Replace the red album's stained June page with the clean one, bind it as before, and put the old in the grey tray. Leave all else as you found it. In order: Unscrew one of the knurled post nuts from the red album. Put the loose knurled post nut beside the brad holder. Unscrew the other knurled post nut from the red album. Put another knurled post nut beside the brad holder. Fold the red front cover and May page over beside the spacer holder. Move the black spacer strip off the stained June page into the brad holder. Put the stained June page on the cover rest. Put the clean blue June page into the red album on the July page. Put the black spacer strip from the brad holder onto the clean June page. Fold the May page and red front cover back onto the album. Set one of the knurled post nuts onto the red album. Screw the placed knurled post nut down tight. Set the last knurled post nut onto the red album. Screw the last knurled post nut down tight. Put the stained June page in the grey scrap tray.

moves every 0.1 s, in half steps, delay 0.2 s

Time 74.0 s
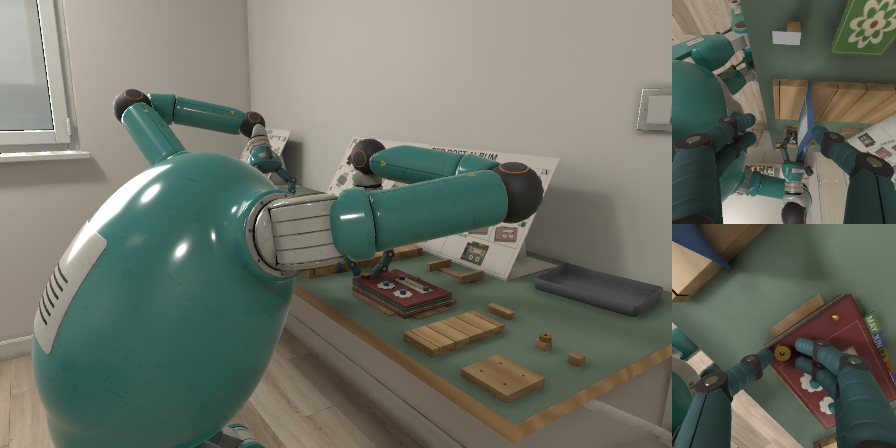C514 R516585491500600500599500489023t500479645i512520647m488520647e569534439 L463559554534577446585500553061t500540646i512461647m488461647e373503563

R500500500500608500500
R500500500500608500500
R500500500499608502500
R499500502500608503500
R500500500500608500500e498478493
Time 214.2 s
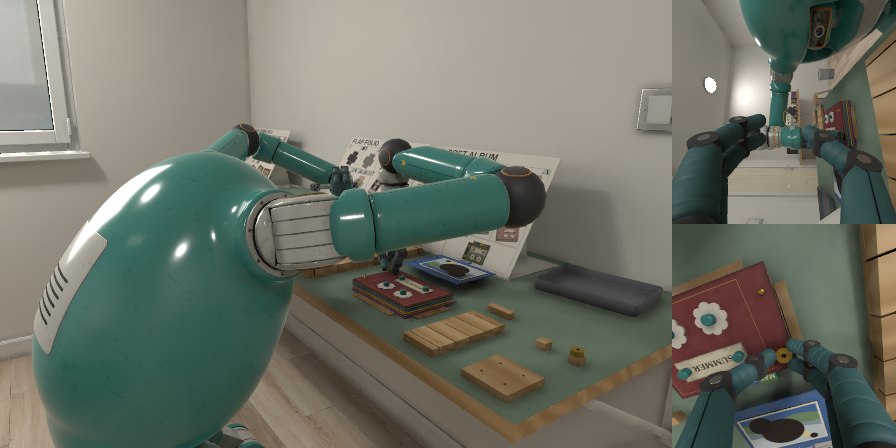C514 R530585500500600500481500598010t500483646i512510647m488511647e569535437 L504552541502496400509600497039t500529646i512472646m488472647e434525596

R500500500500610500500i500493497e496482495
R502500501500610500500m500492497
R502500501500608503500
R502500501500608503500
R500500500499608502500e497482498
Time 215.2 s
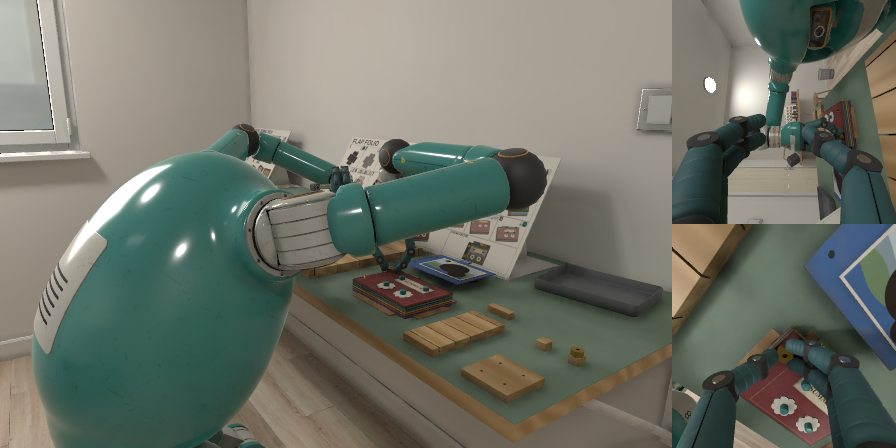C514 R530585500500600500596500473007t500486645i512510646m488510646e568528435 L504552541502496400509600497039t500529646i512472646m488472647e434525596

R501500498499608502500
R501500498499610502500
R501498498499610502500e494478498
R498500499499608502500
R498500499499608502500
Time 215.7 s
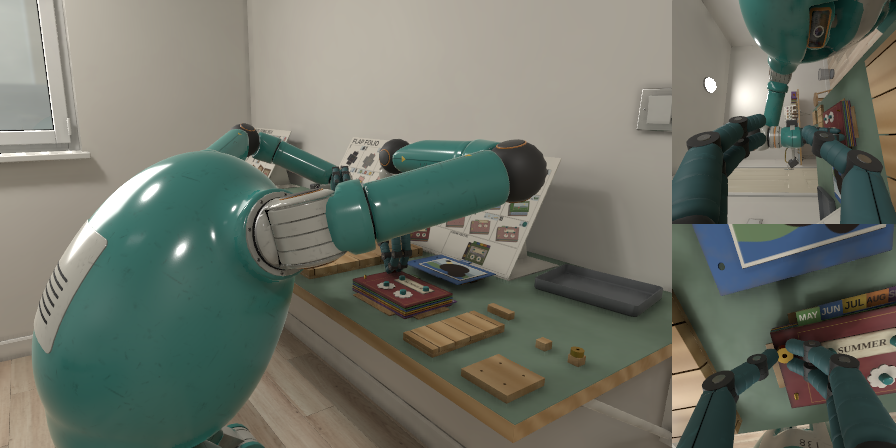C514 R530586500500600500526500404007t500485645i512510646m488510646e568525435 L504552541502496400509600497039t500529646i512472646m488472647e434525596

R500498500499610502500
R500498500499610502500
R500500500499608502500e494480498
R500500500499608502500
R500498500499608502500
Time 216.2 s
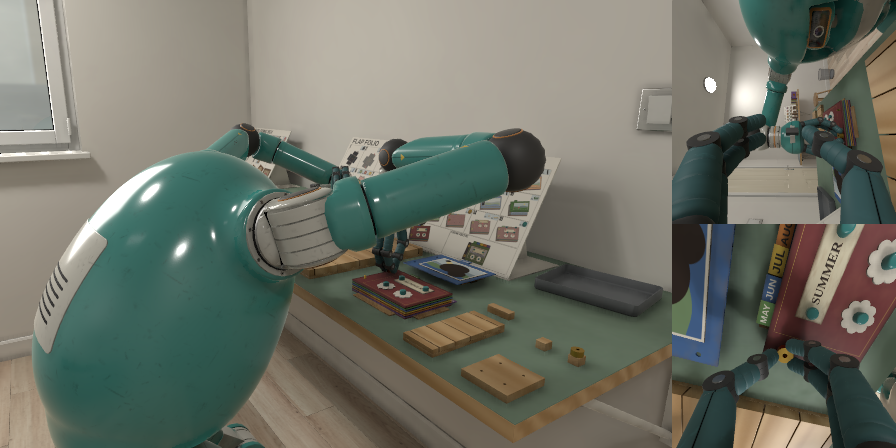C514 R530586500500600500431500428007t500486645i512510646m488511646e566521435 L504552541502496400509600497039t500529646i512472646m488472647e434525596

R500498500499608502500
R500498500499610502500e493480500
R499498502499610502500
R499498502500602500500
R500500500500562500500
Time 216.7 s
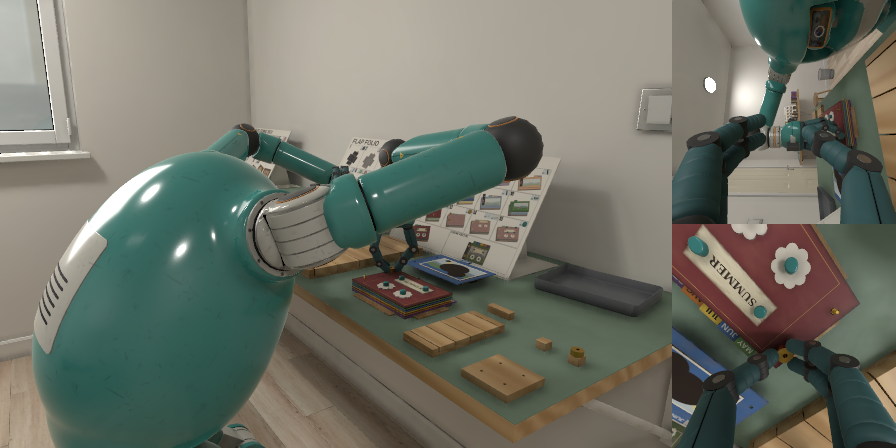C514 R531586500500600500402500522007t500486645i512510646m488511646e565516435 L504552541502496400509600497039t500529646i512472646m488472647e434525596

R500500500502522501500
hold
hold
R500498500500498500500t500508497i500495499m500494498
R500498500500496500500t500503499i500498499m500498499
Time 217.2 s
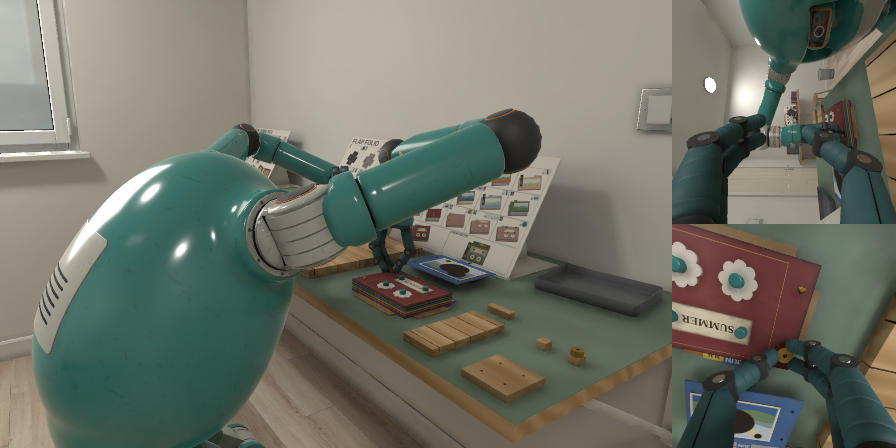C514 R531586500500600500425500566007t500486645i512510646m488511646e564514434 L504552541502496400509600497039t500529646i512472646m488472647e434525596

R499496502500494500500t500499500i500501500m500501500
R499496502500486500500t500498500i500502500m500502500
R500496500500450500500t500497500i500503500m500503500
R500500500501412498500t500496500i500504500m500504500e504508498
R500502500500396497500t500495500i500507500m500507500
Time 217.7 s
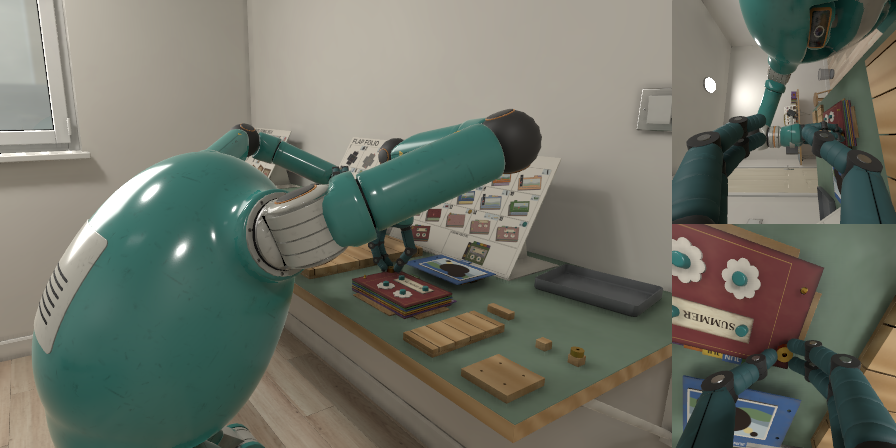C514 R530585500500600500421500561011t500484646i512512647m488512647e564514434 L504552541502496400509600497039t500529646i512472646m488472647e434525596

R500500500500392497500t500497500
R500500500501392498500
R501500498501392498500e504516501
R501500498501392498500
R500500500501392498500
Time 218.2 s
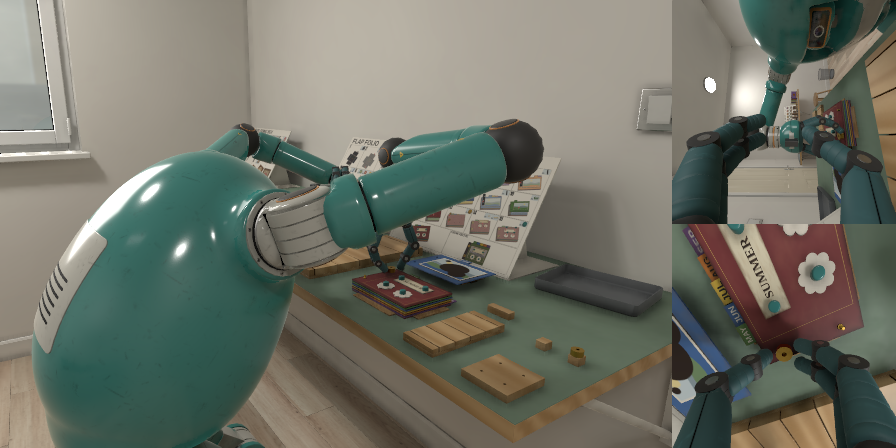C514 R530585500500600500404500472023t500479646i512519647m488519647e566518435 L504552541502496400509600497039t500529646i512472646m488472647e434525596

R500500500500392497500e503510502
R500500500500392497500
R500500500501390498500
R500502500501390498500
R500500500501392498500e502508501
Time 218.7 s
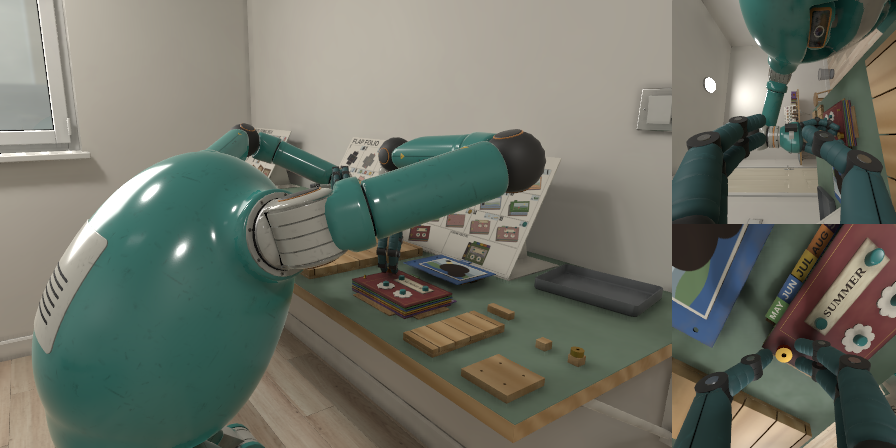C514 R531585500500600500474500404024t500479646i512520647m488520647e567522435 L504552541502496400509600497039t500529646i512472646m488472647e434525596

R500500500501392498500
R500500500501392498500
R498500499500392497500
R500500500500392497500e502510504
R500500500501392498500
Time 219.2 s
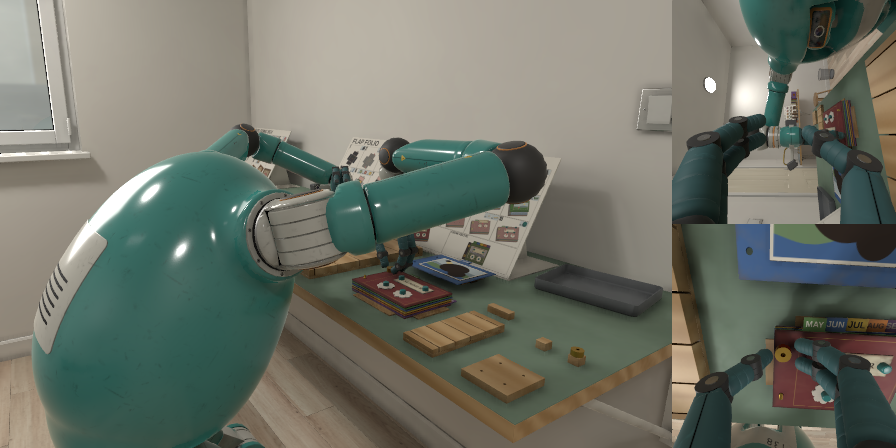C514 R530585500500600500569500428024t500479646i512520647m488520647e568526435 L504552541502496400509600497039t500529646i512472646m488472647e434525596

R500500500501392498500
R500502500500392500500
R500500500500392500500e503512500
R500500500501392498500
R500500500501392498500
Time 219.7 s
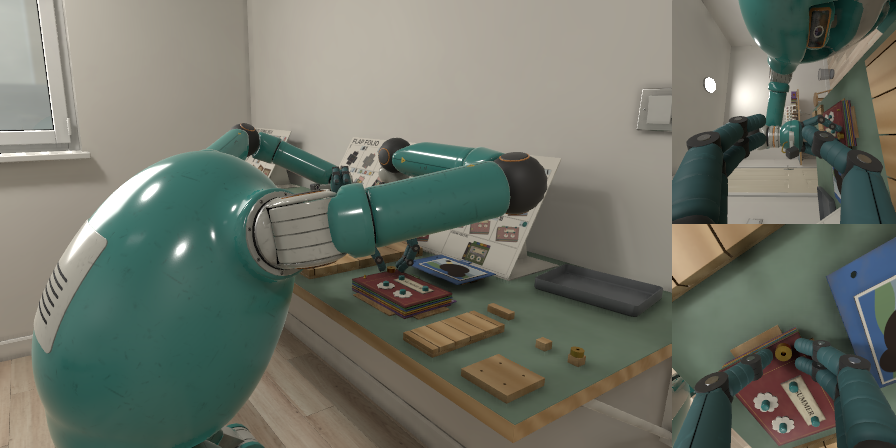C514 R530585500500600500598500522024t500479646i512520647m488520647e569530436 L504552541502496400509600497039t500529646i512472646m488472647e434525596

R500500500500392497500e502508504
R500500500501390498500
R500500500501390498500
R500500500501392498500e502512501
R500500500501400498500
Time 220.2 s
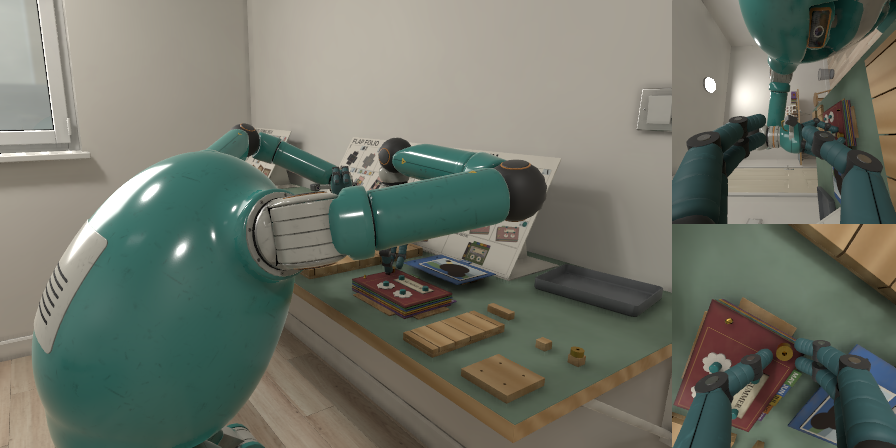C514 R530585500500600500532500595024t500479646i512520647m488520647e569533436 L504552541502496400509600497039t500529646i512472646m488472647e434525596

R500500500498438499500
R500500500498478499500
hold
hold
R500502500500502500500t500505500i500496500m500495500
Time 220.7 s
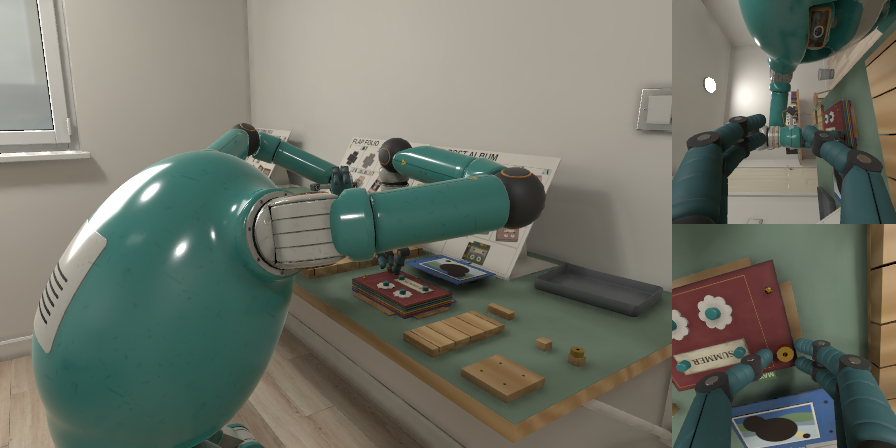C514 R530585500500600500464500593024t500479646i512520647m488520647e569536437 L504552541502496400509600497039t500529646i512472646m488472647e434525596

R500504500500504500500t500506500i500495500
R500504500500506500500t500506500i500495500m500495500
Rt500506500i500495500m500494500
R500502500502504501500t500501500i500495500m500495500
R500502500502506501500i500495500m500494500
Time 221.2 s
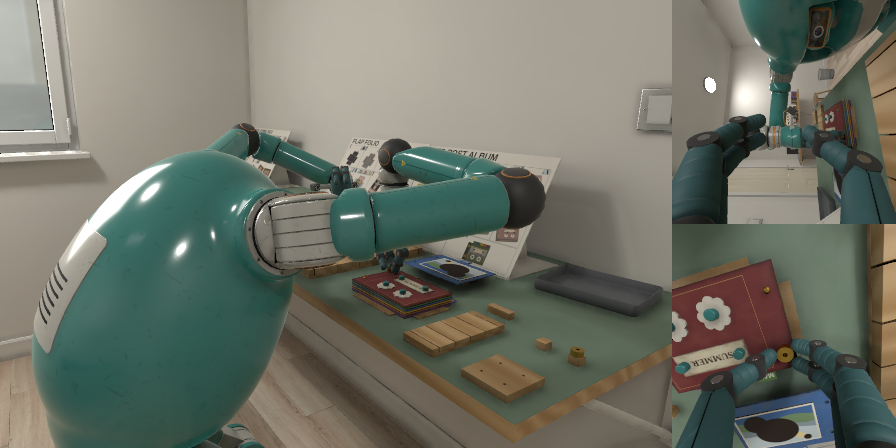C514 R530585500500600500467500594014t500484646i512515647m488515647e569536437 L504552541502496400509600497039t500529646i512472646m488472647e434525596

R500500500500508500500t500503499i500499500m500499500
R500500500498514499500t500508497i500497498m500497498
R500500500500550500500t500512495i500494497m500494497e500488497
R500500500499588502500t500513494i500492496m500492496
R500500500499604502500t500512495i500493497
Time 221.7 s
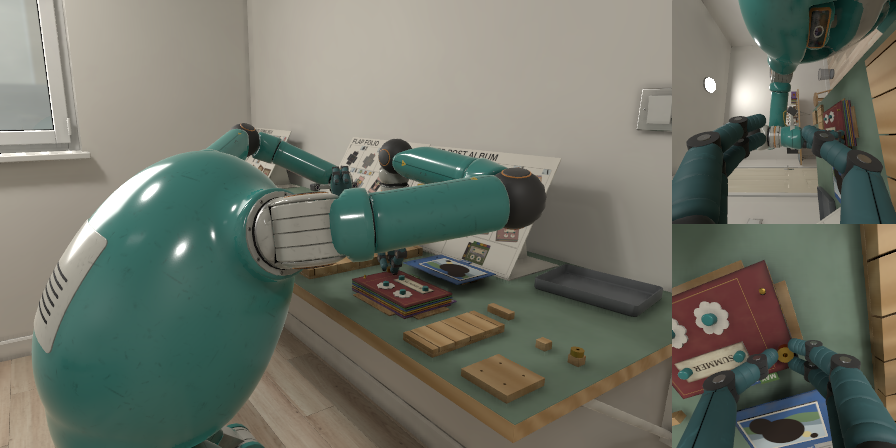C514 R530585500500600500474500597009t500486646i512512647m488512647e569536437 L504552541502496400509600497039t500529646i512472646m488472647e434525596

R500500503499606502500i500492497
R502500501502608501500e500486497
R502498501502608501500
R502498501499608502500
R502500501499608502500e498482496
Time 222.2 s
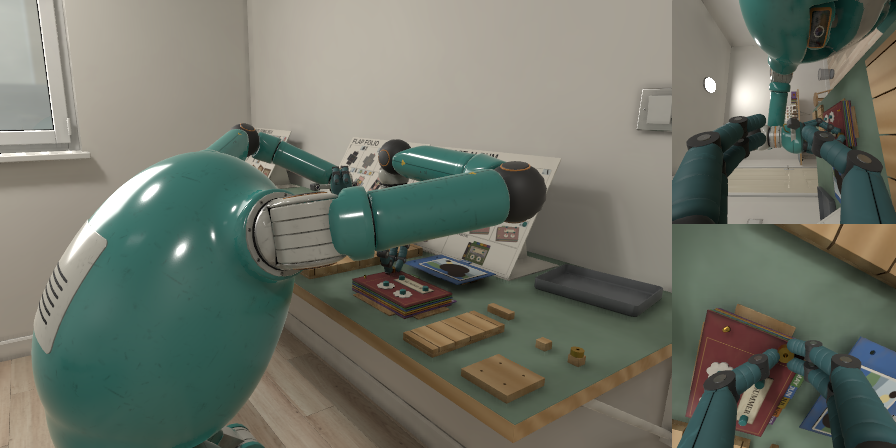C514 R530586500500600500562500579007t500487645i512512646m488510646e569533436 L504552541502497400509600497039t500529646i512472646m488472647e434525596

R503500500499608502500
R503498500499608502500
R503498500499608502500
R503500500500608500500
R503500500500608500500e497484498
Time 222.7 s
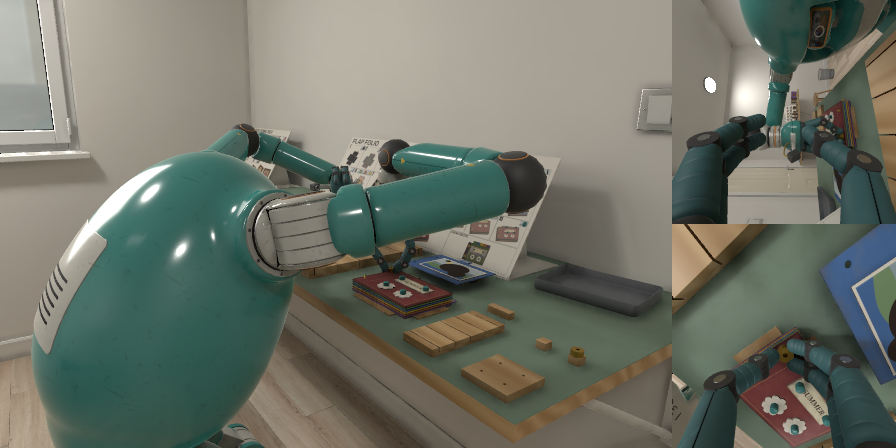C514 R530586500500600500599500489007t500487645i512511646m488510646e568529436 L504552541502496400509600497039t500529646i512472646m488472647e434525596

R503498500499608502500
R503500500499608502500e497484498
R501500498499608502500
R501498498499608502500
R502498497499608502500e495480496
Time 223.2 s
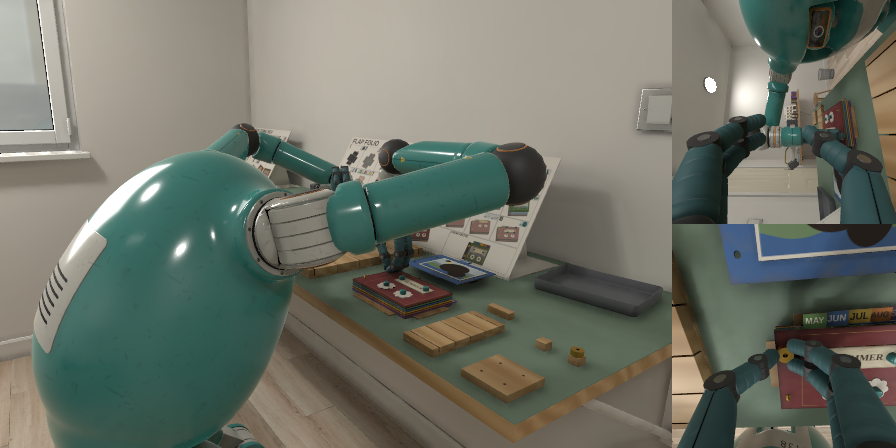C514 R530586501500600500543500410007t500487645i512511646m488510646e568526435 L504552541502496400509600497039t500529646i512472646m488472647e434525596

R501500498499608502500
R500500497499608502500
R500500497499608502500
R500498497499608502500e494480498
R500498497499606502500
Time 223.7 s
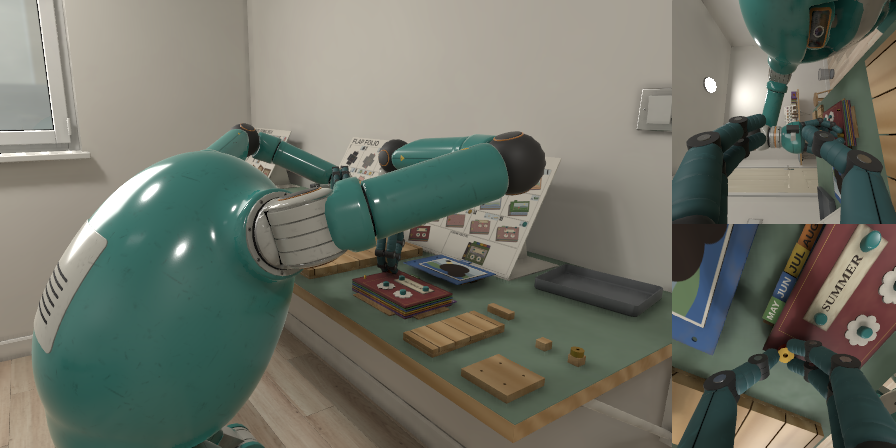C514 R530586501500600500445500416007t500487645i512511646m488510646e567522435 L504552541502496400509600497039t500529646i512472646m488472647e434525596

R498498499499606502500
R498500499499608502500
R498500499500608503500e492478497
R498498499500608503500
R497498500499600502500
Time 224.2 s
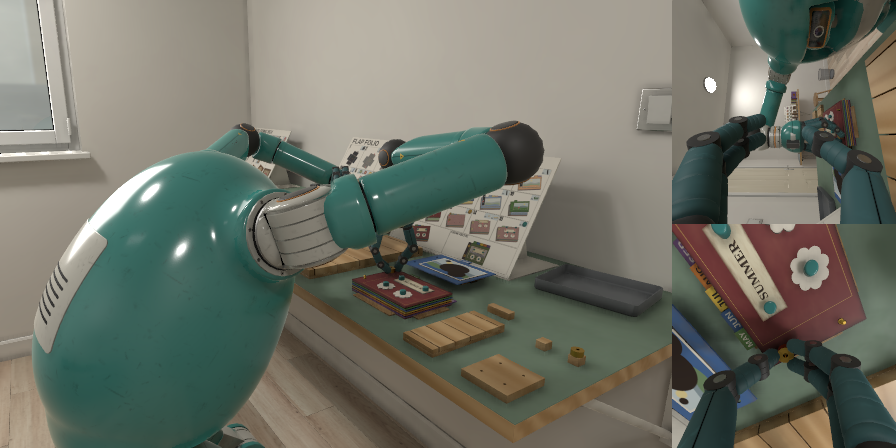C514 R531586500500600500400500503007t500487645i512511646m488511646e566518435 L504552541502496400509600497039t500529646i512472646m488472647e434525596

R499498502499562502500
R499498502500522500500
hold
hold
Rt500509497i500495498m500495499
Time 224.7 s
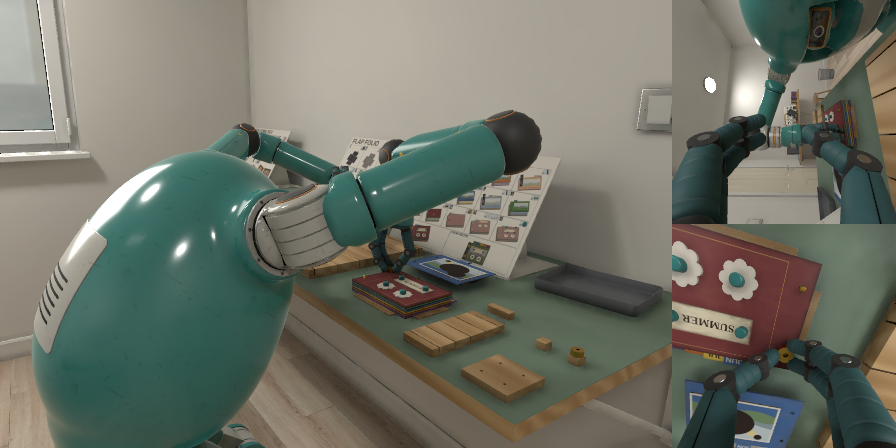C514 R531586500500600500424500565007t500487645i512511646m488511646e564514435 L504552541502496400509600497039t500529646i512472646m488472647e434525596

R499498502502498501500t500503499i500498499m500498499
R499496502502494501500t500499500i500501500m500501500
R500496500500484500500t500498500i500502500m500502500
R500496500501448498500t500497500i500503500m500504500
R500498500501412498500t500497500i500504500m500505500
R500500500500396497500t500495499i500506500m500507500e504510501
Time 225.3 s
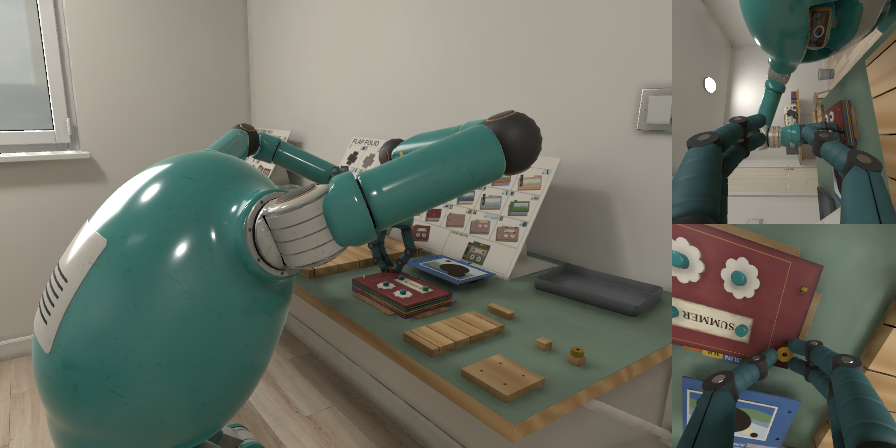C514 R530585500500600500421500561011t500484646i512513646m488512646e564514434 L504552541502496400509600497039t500529646i512472646m488472647e434525596

R500502500500392497500
R500500500500392497500
R501500498501392498500
R500500500501392498500i500501500e504514501
R500502500500392497500
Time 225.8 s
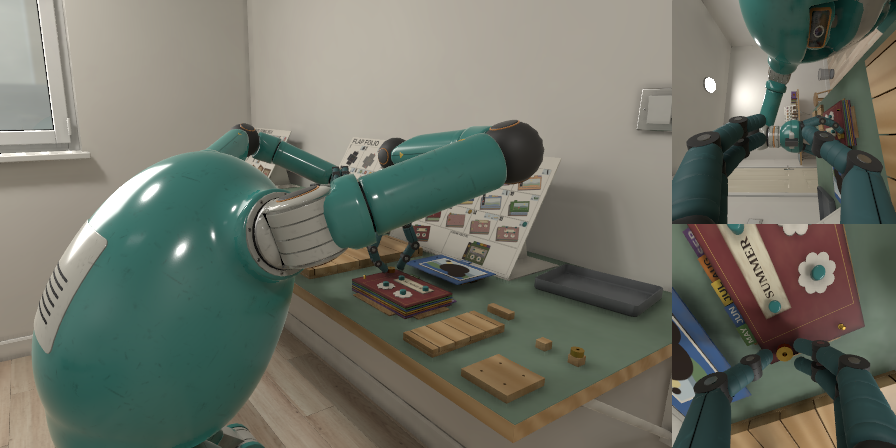C514 R530585500500600500404500472023t500479645i512519646m488519646e566518435 L504552541502496400509600497039t500529646i512472646m488472647e434525596

R500500500501392498500
R501500498500392500500e503512500
R500500500501392498500t500501500
R500500500501392498500
R500500500501390498500
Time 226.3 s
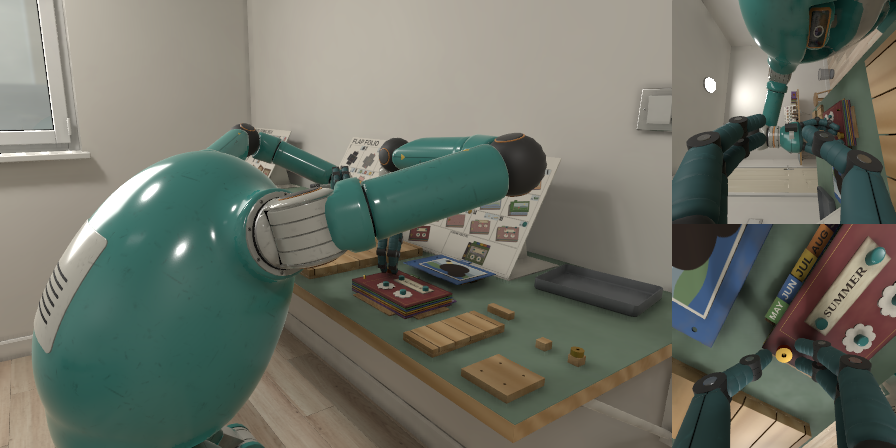C514 R530585500500600500474500403024t500478645i512520646m488520646e567523435 L504552541502496400509600497039t500529646i512472646m488472647e434525596

R500500500501390498500e502514504
R500500500500392497500
R500500500501392498500e501512506
R500502500501392498500
R500500500501392498500
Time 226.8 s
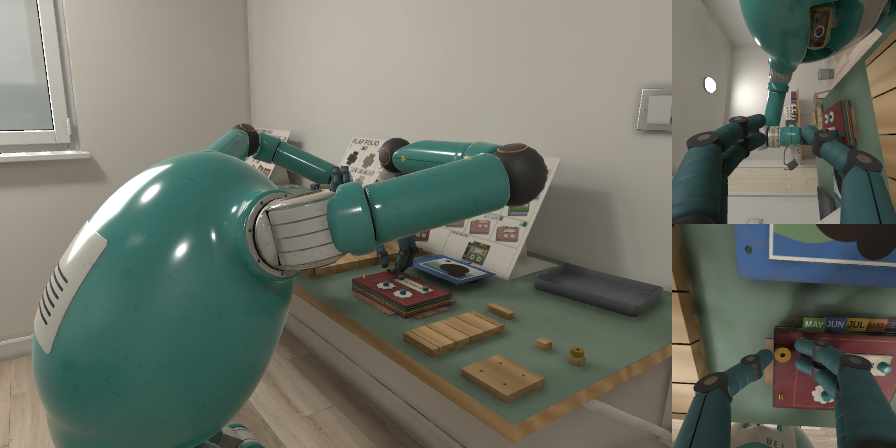C514 R530585500500600500569500428023t500479645i512520646m488520646e568527435 L504552541502497400509600497039t500529646i512472646m488472647e434525596

R500500500501392498500e500510503
R500500500501392498500
R501500498501392498500
R500500500501392498500e500508503
R500500500500392497500
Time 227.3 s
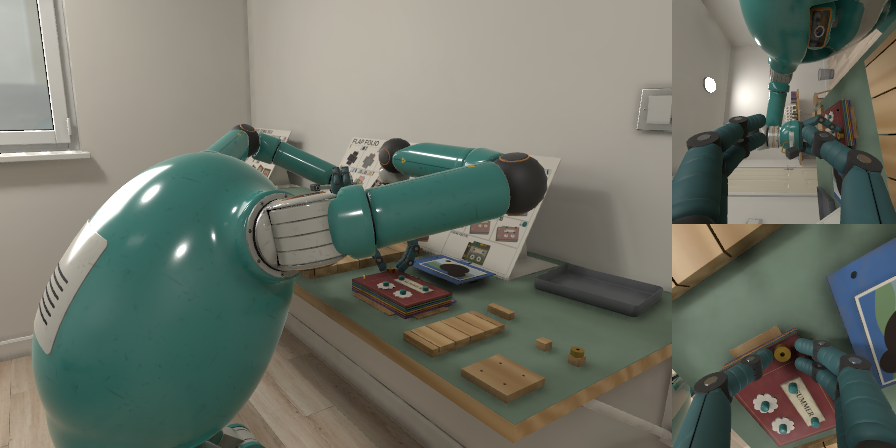C514 R530585500500600500598500522023t500479645i512520646m488520646e569530436 L504552541502496400509600497039t500529646i512472646m488472647e434525596

R500500500500392497500
R500502500500392500500
R500500500500392500500e502512501
R500500500501390498500
R500500500501398498500
